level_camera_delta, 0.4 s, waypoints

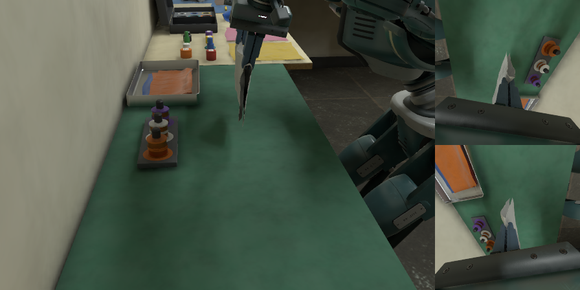R 54 264 1102, -19 97 -18, 98 20 5, 2. L 59 262 900, -21 96 16, -98 -20 -5, 2. Base. Camera 449, -1 45 89, 100 1 0

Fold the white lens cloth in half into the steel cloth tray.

R500500500500500500498 L500500500500500500498 B500437500
